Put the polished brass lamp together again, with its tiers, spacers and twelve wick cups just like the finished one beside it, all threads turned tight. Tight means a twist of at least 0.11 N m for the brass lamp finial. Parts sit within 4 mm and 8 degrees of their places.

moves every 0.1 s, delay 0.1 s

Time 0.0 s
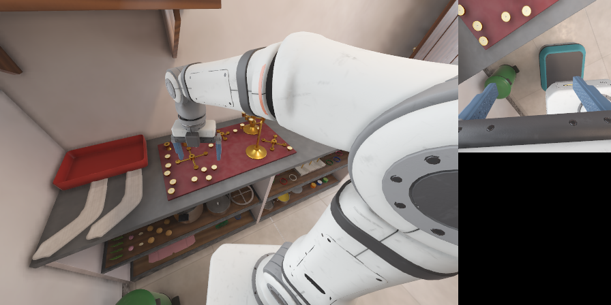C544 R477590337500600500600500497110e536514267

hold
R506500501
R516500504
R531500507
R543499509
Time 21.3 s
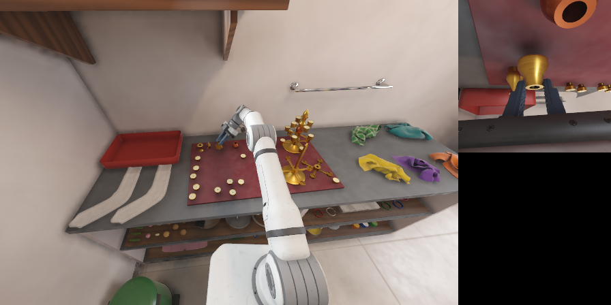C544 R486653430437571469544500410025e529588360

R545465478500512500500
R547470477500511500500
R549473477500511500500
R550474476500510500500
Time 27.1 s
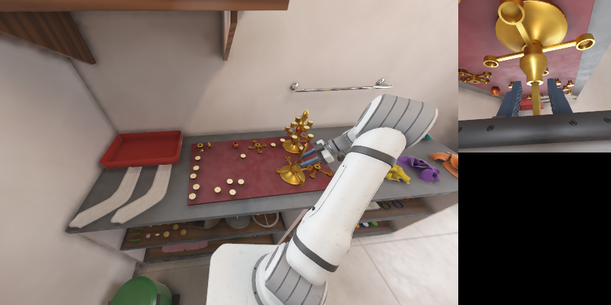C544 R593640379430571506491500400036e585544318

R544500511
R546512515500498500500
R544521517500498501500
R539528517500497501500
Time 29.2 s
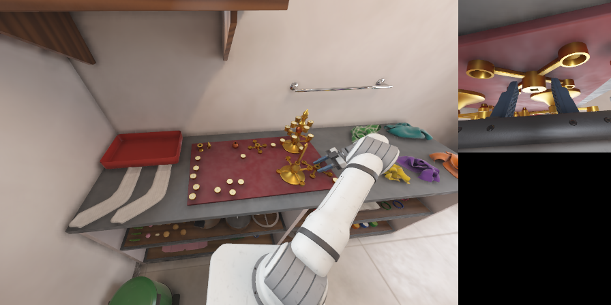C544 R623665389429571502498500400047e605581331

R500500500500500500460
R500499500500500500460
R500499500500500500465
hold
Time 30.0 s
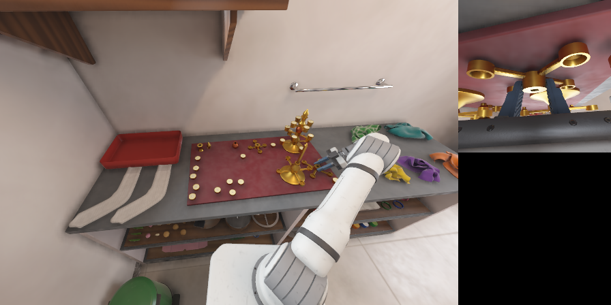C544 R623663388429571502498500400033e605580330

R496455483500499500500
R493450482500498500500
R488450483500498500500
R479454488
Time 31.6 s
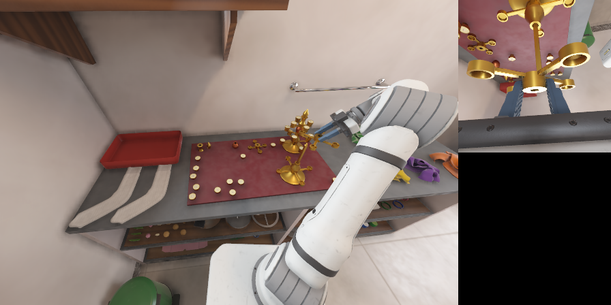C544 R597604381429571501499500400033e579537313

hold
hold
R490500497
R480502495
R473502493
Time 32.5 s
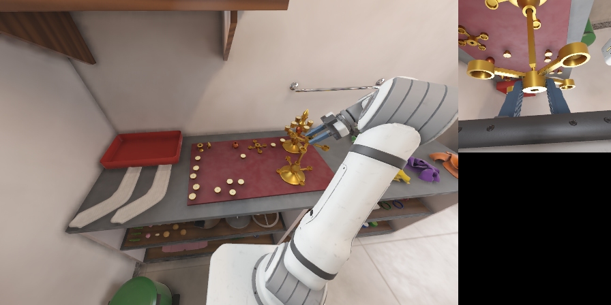C544 R586606378429571501499500400033e574532309

R500515500
R500520499
R501526499
R501533500
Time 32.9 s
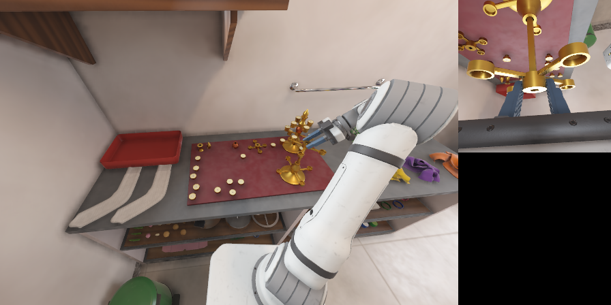C544 R586613378429571501499500400033e574534311

R501537500
R500540500
R500539499
R500535499
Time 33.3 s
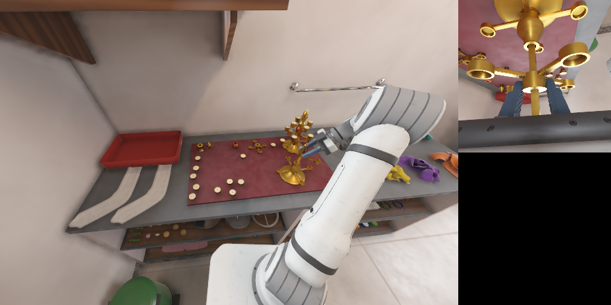C544 R586628378429570501499500400033e578538315

R500529499
R500519500
R500509500
R500502500
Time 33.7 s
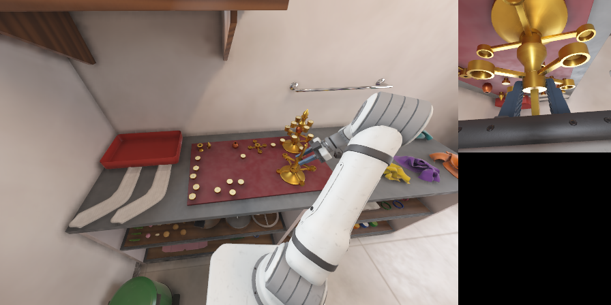C544 R586639378429571501499500400033e581543319

hold
hold
R500501499500500500512
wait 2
R500500500
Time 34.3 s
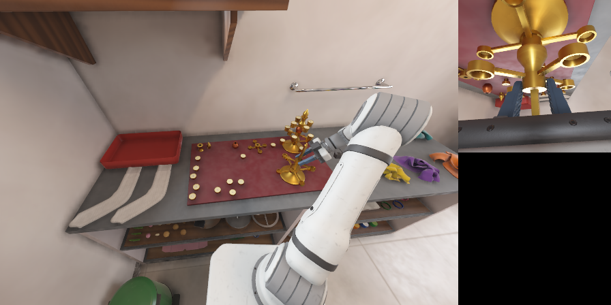C544 R586640378429571501499500400039e581543319

hold
hold
R504495500
R512487500
R521479503500501499500
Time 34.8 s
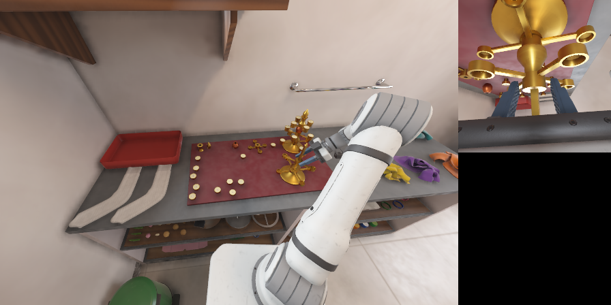C544 R587639378429570501499500400045e581543319

R528474509500502499500
R524476518500503498511
R514484528500505496500
R496495536500506495500
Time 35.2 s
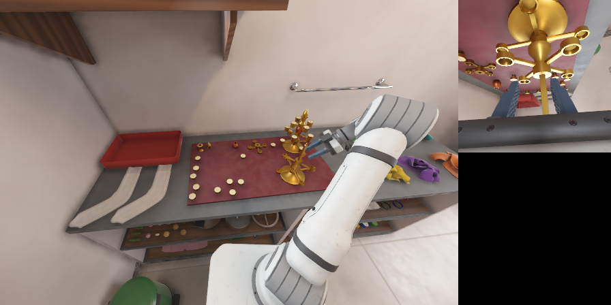C544 R596629385431573504494500400053e583544319

R478504541500506496500
R463509540500505497500
R453511535
R447510527500502500500
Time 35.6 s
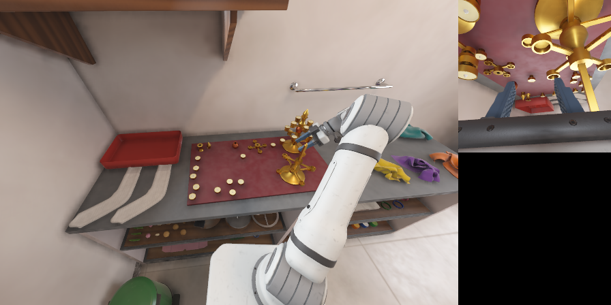C544 R584632400435576508488500401056e577546326

R444511521500500502500
R443511519
R442511517501499502500
R442510517501498503500
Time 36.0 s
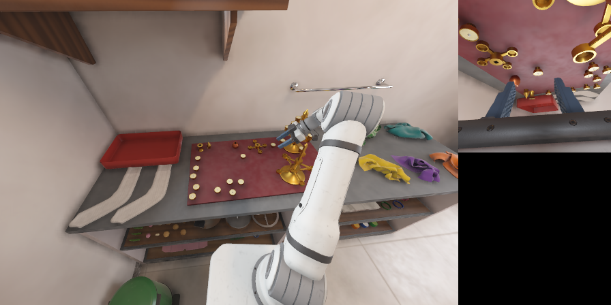C544 R564636408434575507488499401056e570546330

R443511517501498503500
R444512519500498503500
R444512520
R445513524501499502500
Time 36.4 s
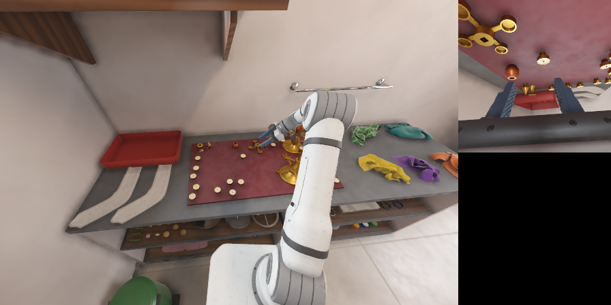C544 R541640415431572506491499400056e560548335

R447514527501499502500
R450517530
R453518532
R460518529
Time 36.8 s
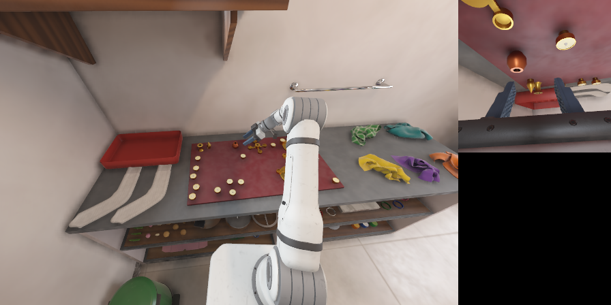C544 R518647428430571505493499400056e548558346

R472518523
R484514514
R494507507
R499501502501501500500
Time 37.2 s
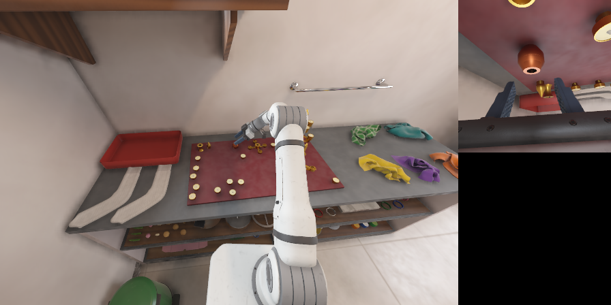C544 R510653435430571505492500400056e544565351

hold
hold
R500515500
R500528500
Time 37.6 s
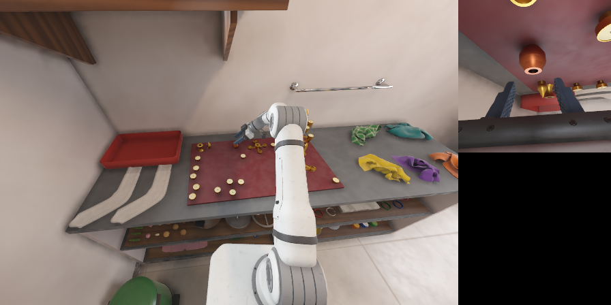C544 R510654435430571506492500400056e544566351

R500532500
R500521500
R500510499
hold
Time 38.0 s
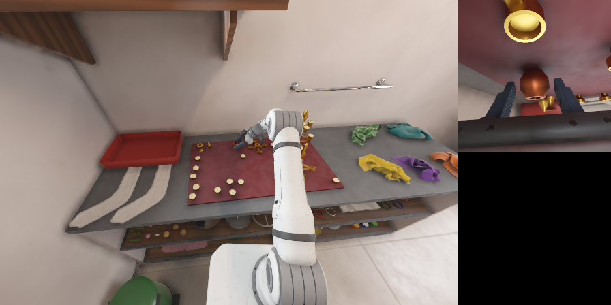C544 R510664435430571506492500400056e545571354

hold
R500499500500500500460
R500499500500500500460
R500500500500500500460
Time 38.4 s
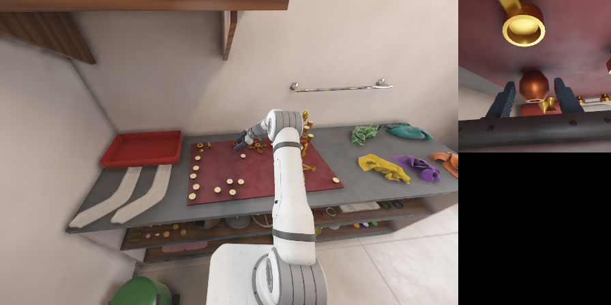C544 R510664435430571506492500400053e545571354

R500500500500500500460
R500500500500500500460
hold
R500498499
R501489499
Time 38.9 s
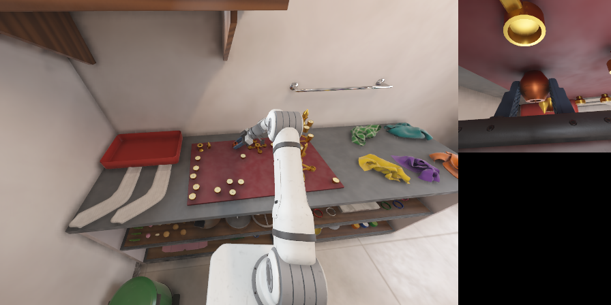C544 R510664435430571506492500400040e545571354

R504478497
R513466491500501500500
R524460484
R533460478500501501500
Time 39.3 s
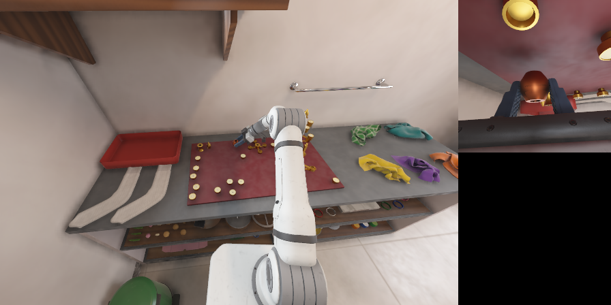C544 R513655432430571507491500400040e547562349

R538464475500501501500
R540469473
R542471471
R542473470
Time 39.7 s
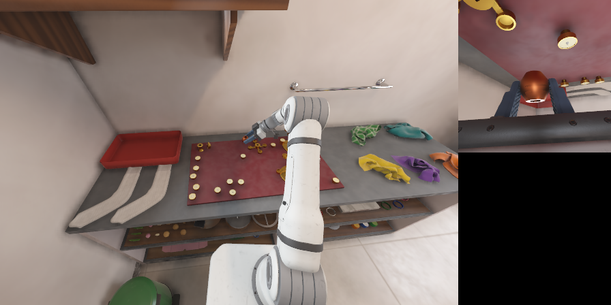C544 R526643424430571508489500401040e552553341

R543475470500500500500
R543475470
R543475470
R542474469
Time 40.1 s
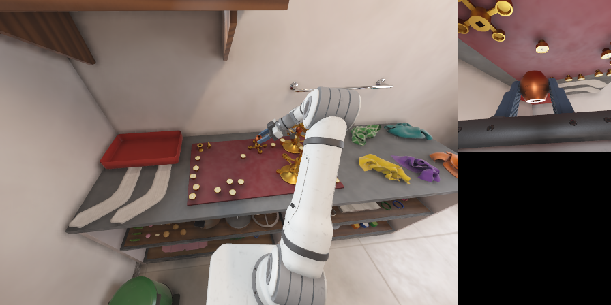C544 R545632410430571508489500401040e561542329

R541474470499499500500
R541471470
R540469471
R539466472500499500500
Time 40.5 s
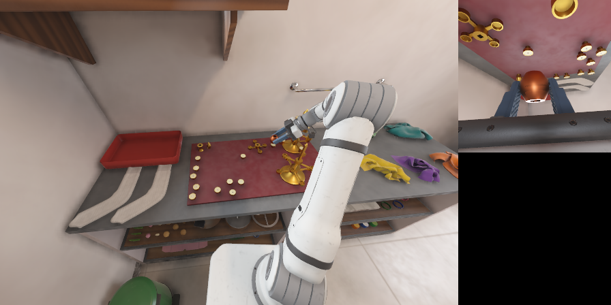C544 R561621398430571507489500401040e566536319

R537465474
R535465476
R532468478500499500500
R525477483
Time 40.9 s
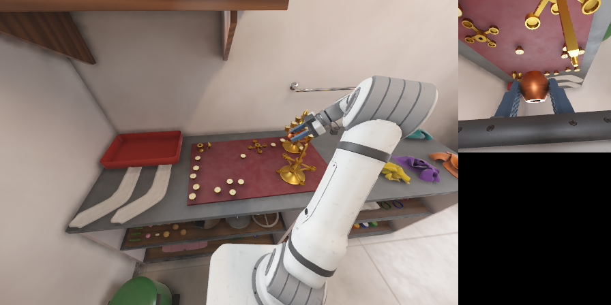C544 R574609389430571507490500400040e569532313

R517488489
R508496495
hold
R500499499
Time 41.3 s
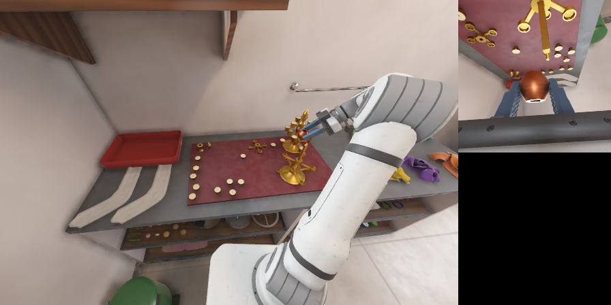C544 R581603384430571506491500400040e571531309

hold
hold
R504500495
R509501490
R512502486
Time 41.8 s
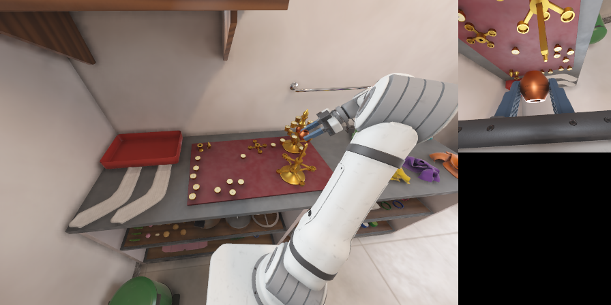C544 R582604383430571506491500400040e571531309

R511503487
R507505491
R503508496
R501511499
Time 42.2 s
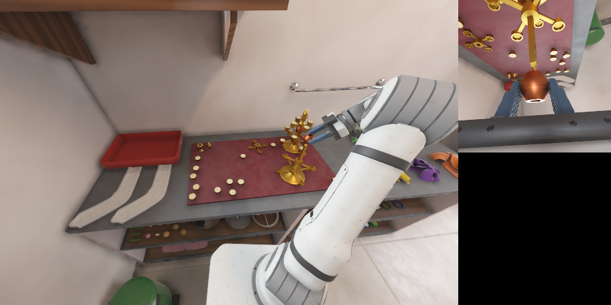C544 R586605379430571506491500400040e572531307

R500515500
R500522499
R500529499
R500537500
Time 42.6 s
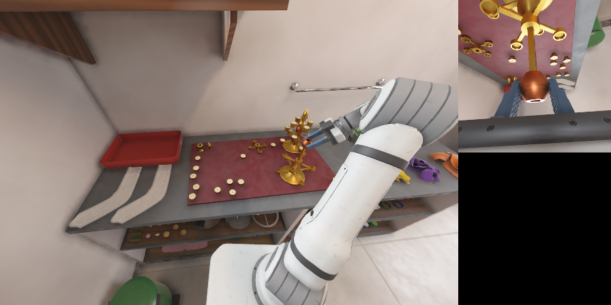C544 R586613378430571506491500400040e574532309

R500541500
R500540500
R500534499
R500522499
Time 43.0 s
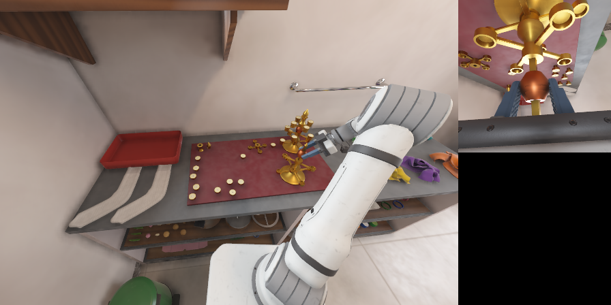C544 R586629379430571506491500400040e577537313

R500511500
hold
hold
R500501499500500500513
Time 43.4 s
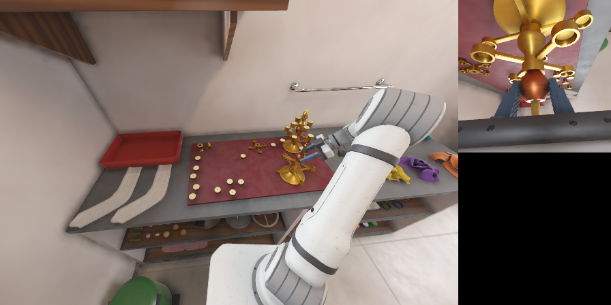C544 R586633379430571507491500400040e579539315

hold
hold
R500500500
R501498500
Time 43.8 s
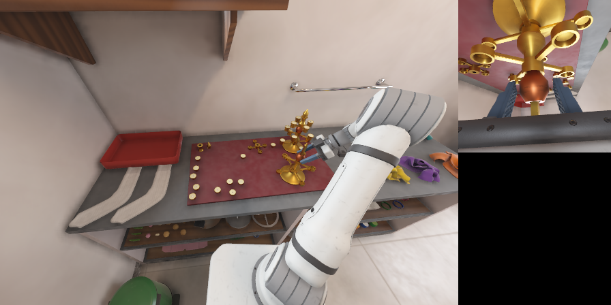C544 R586634378430571507491500400053e579539315

R508491499
R516484499
R520479498
R516479499499500499493
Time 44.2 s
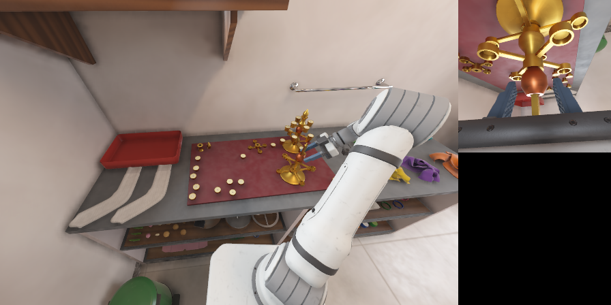C544 R590629378430571507491500400053e580539315

R499479501499501495500
R481480503499502490500
R461482503499505486500
R451486503498508484500
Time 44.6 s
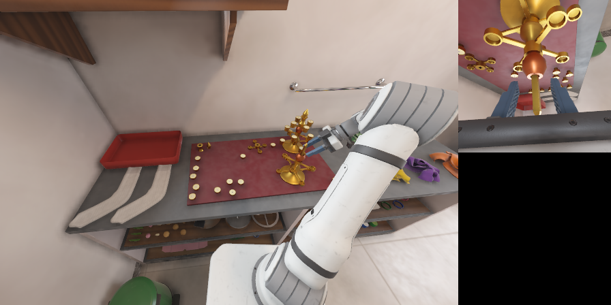C544 R586621379439579508488500401046e572531309

R445494499497511484500
R444502495497514485500
R446513490497515487500
R448521488496516488500
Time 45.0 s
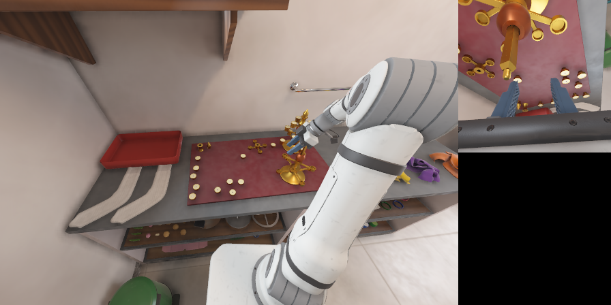C544 R566620378456589513473500404046e558523300

R451529487495515489500
R452532487495514489500
R454534486495512489500
R454534486494512489500
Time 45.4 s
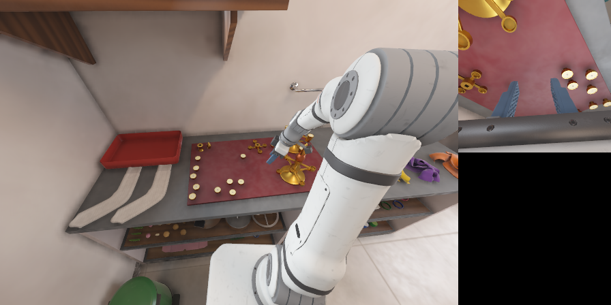C544 R546632373474595514454500411046e546519293

R455535487493511490500
R456536488493511490500
R457537488493510490500
R459536487493509491500
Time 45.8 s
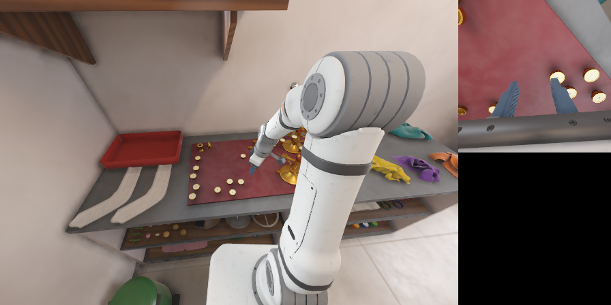C544 R526648367492599506440500420046e535521301

R467532490494507493500
R478525493496505495500
R489514496498503497500
hold
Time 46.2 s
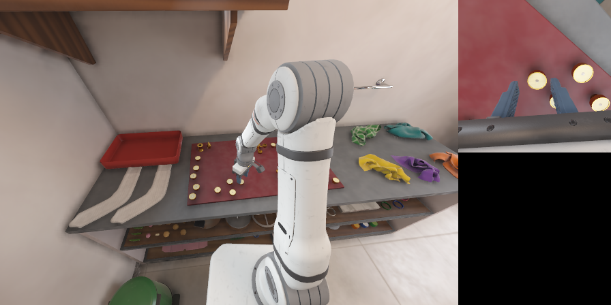C544 R516659364500600500434500425046e528526309

hold
hold
hold
R500510501
